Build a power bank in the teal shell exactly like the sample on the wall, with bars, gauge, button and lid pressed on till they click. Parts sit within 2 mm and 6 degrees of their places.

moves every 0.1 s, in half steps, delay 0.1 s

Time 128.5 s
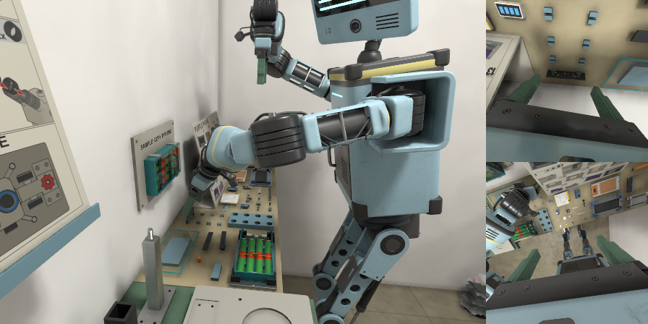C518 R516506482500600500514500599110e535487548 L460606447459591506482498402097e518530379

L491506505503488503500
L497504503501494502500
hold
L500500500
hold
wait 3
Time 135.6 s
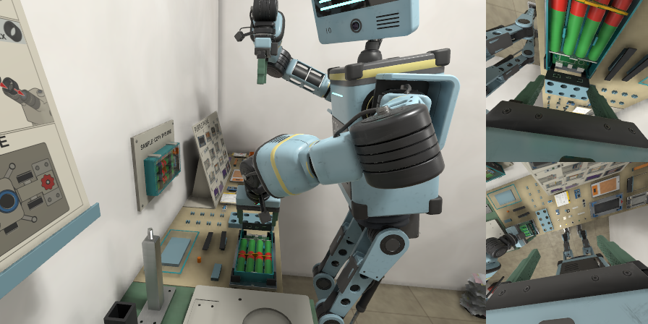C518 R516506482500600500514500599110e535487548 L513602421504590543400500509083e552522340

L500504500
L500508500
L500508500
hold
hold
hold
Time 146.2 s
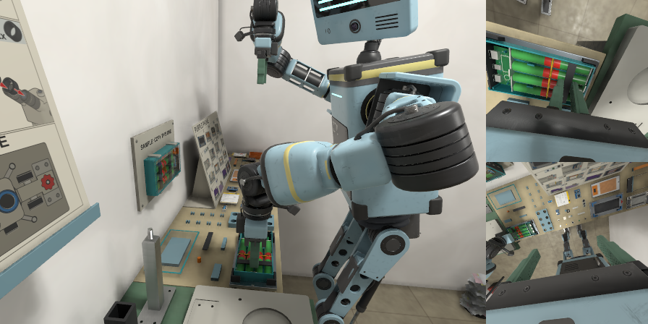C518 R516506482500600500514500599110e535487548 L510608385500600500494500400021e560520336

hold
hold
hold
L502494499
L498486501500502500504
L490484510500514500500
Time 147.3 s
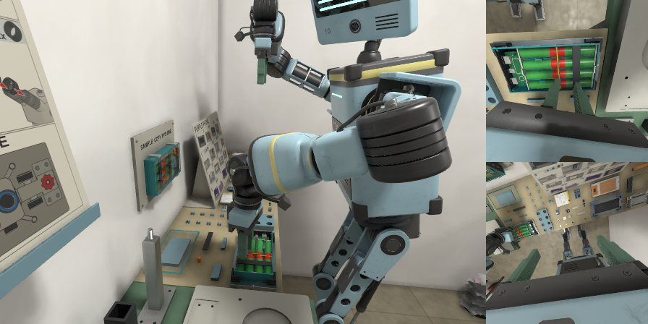C518 R516506482500600500514500599110e535487548 L502605392500600500453500412026e548518342

L448498548500576500500e440492544
L450502546500576500500e446498544
L449504545501574502500e450500543
L447502546501574502500e451498548
L453514544498572501500e455506550
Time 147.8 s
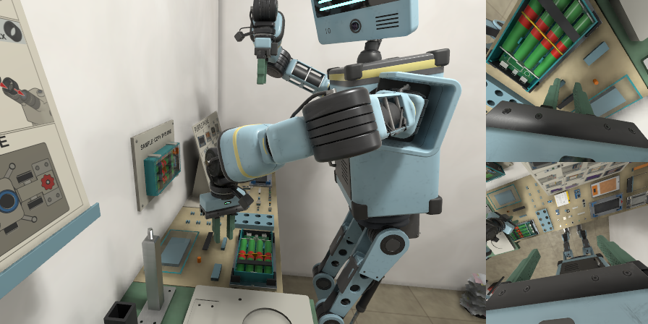C518 R516506482500600500514500599110e535487548 L487605405500600501406501465026e533517355

L456514541500564503500e463508546
L472518529501544502500
L486522514500524500500
L491512505500510500500
L496504501501504502500
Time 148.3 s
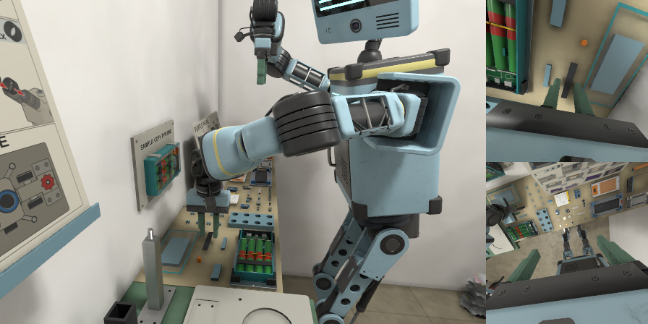C518 R516506482500600500514500599110e535487548 L479609413500600500400500507026e526520363

hold
L503500500
hold
hold
hold
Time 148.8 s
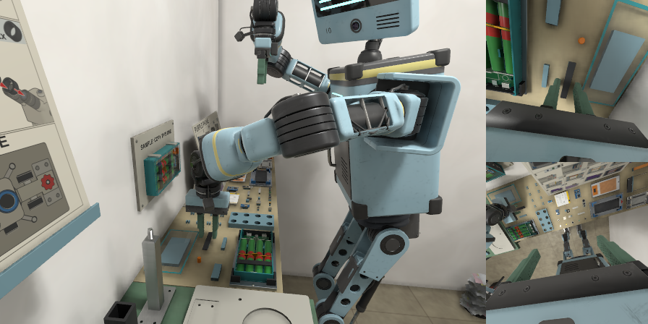C518 R516506482500600500514500599110e535487548 L479610413500600501400500508026e527520363

L500506500
L500514500
L501518502499498498500
L500516503
hold
L500502500
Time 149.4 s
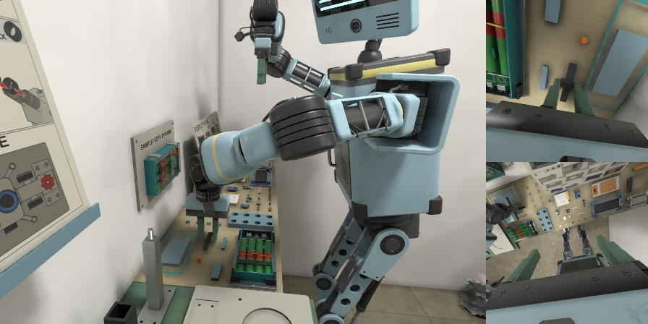C518 R516506482500600500514500599110e535487548 L479613414500600500400500508026e526522364

L502500499500500500474
hold
hold
hold
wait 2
L502484499500496500500
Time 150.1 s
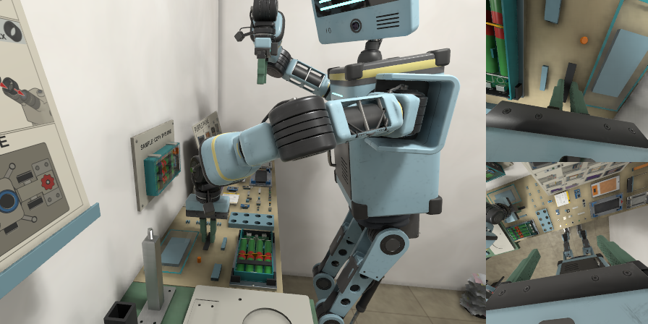C518 R516506482500600500514500599110e535487548 L479613413500600500400500508013e526522364

L507468496500488500500
L526462491500466500500
L544466484500444500500e528476464
L552474481500430500500
L556484480500424500500
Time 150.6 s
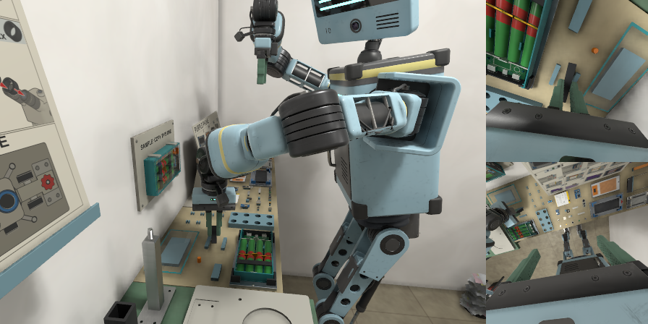C518 R516506482500600500514500599110e535487548 L485606412500600500402500482013e530518358

L557492479500422500500
L556496480502422499500
L556498480502420499500e537500467
L557500479500420500500e539500468
L554502481500424500500e540504467
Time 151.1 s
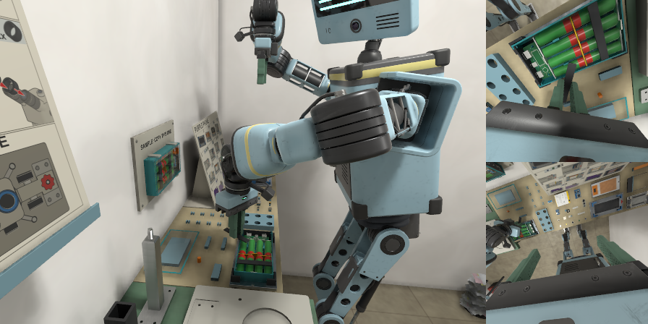C518 R516506482500600500514500599110e535487548 L500603406500600500440500420013e541517348

L550504482502432499500e537506472
L535508486502450499500
L519508492500472500500
L510506497499486498500
L504504499
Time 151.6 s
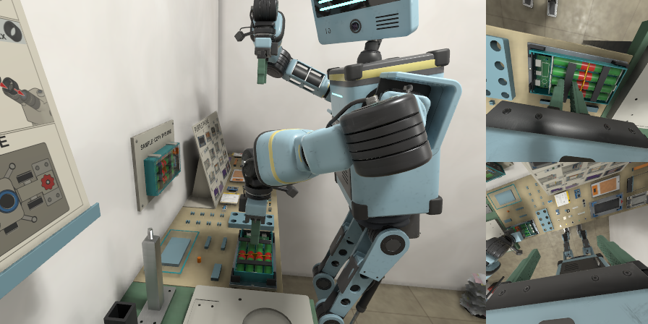C518 R516506482500600500514500599110e535487548 L511605402499600500489500401013e549519342

L500502500500498500500
L500500500
hold
hold
hold
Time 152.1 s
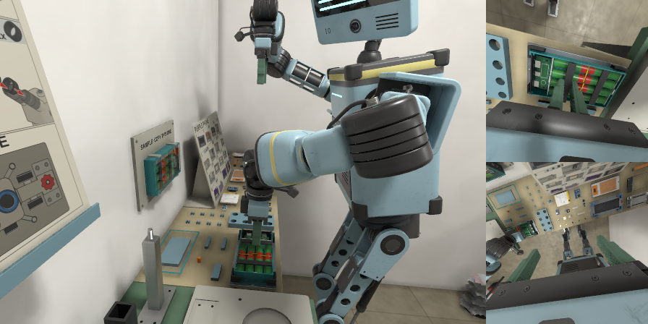C518 R516506482500600500514500599110e535487548 L512605402500600500492500400013e549519342

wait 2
L500506500499500493500
L501510502498500488500
L500510503498500491500
L498506501
L498504501501500502500
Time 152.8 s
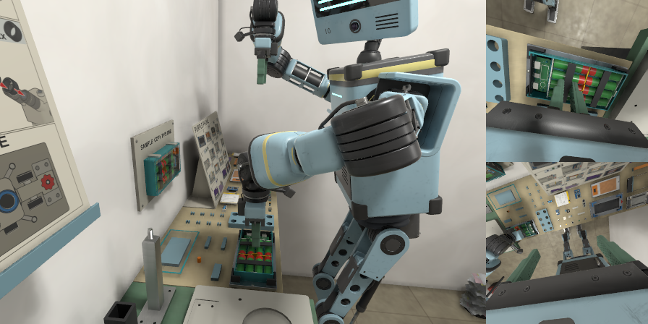C518 R516506482500600500514500599110e535487548 L512607402506600499491499400013e547519343

L497502500503500503500
L497502500502500506500
L500502500502500509500
L500504500499500506500
L502504499497500500500
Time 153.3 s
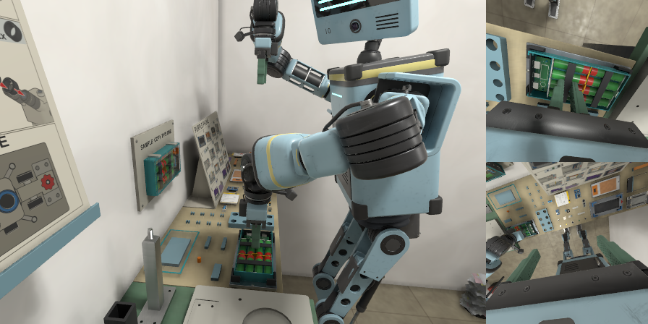C518 R516506482500600500514500599110e535487548 L512608402501600500491500400013e548520343

hold
L500502500
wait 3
L500506500
L500512500
L500516500
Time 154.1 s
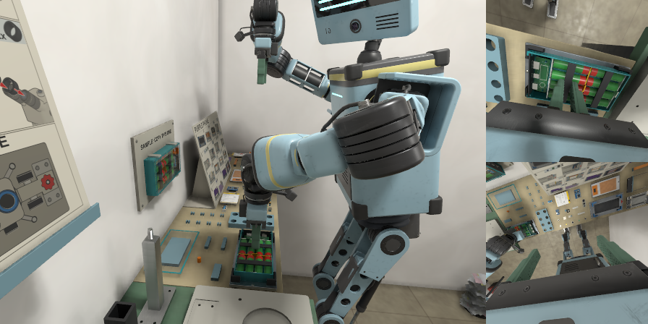C518 R516506482500600500514500599110e535487548 L512608402501600499491499400013e547520343

L500520500
L500520500
L500518500
L500506500
L500496500
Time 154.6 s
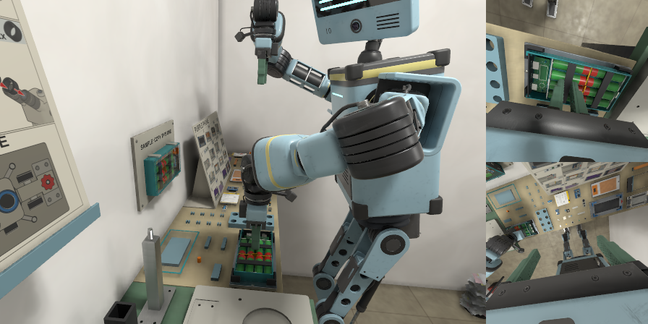C518 R516506483500600500514500599110e535487548 L512608402501600499491499400013e547520343

L500494500
hold
hold
hold
hold
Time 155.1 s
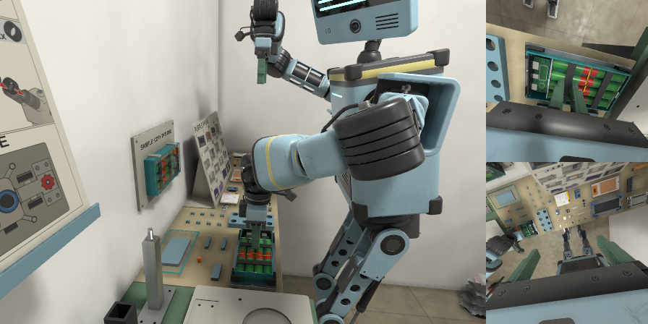C518 R516506482500600500514500599110e535487548 L512608402501600500491500400013e548520343

L500498500
L500500500500500500510
L500502500500500500509
L500500500
hold
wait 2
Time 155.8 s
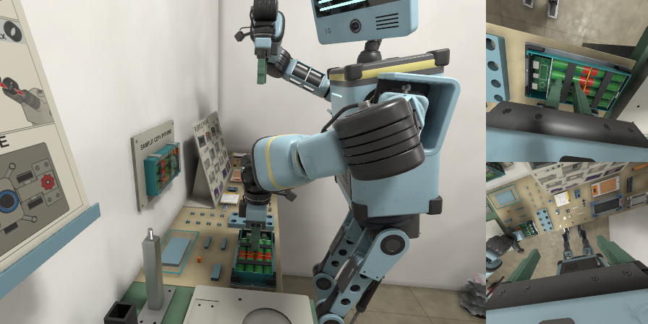C518 R516506482500600500514500599110e535487548 L512608402501600500491500400022e548520343

L500492503
L496484514500500500512
L485484538500500503500
L474488563e445490543
L468494581501500504500e432490559
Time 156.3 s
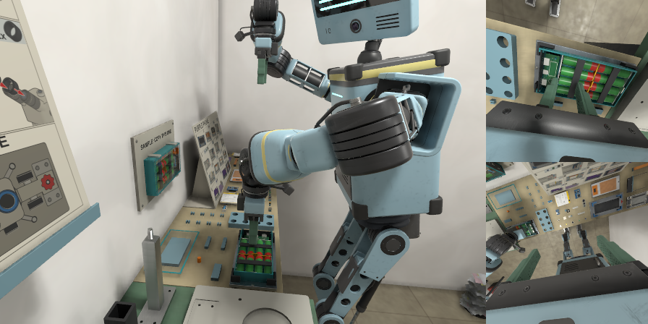C518 R516506482500600500514500599110e535487548 L509605408500600500491500400034e545520345

L464496589501502507500
L466498590501502507500
L466498590
L467500589501500504500
L464500589501500507500e451502579
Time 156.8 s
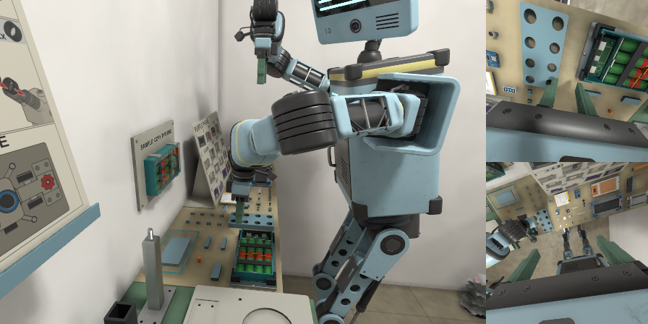C518 R516506482500600500514500599110e535487548 L499604433496600500491500400034e526519363

L463502590501502507500e456502582
L464504592502502506500e464508582
L467510589502500506500e469512582
L468516581501500507500
L476518559
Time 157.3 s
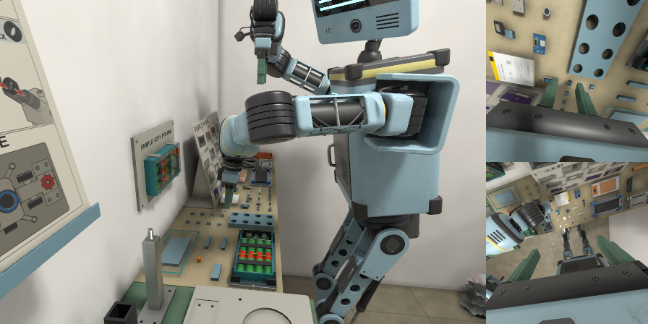C518 R516506482500600500514500599110e535487548 L490606457490600501490500400034e515521386

L487518534
L495512512
hold
L499500498501500502500
hold
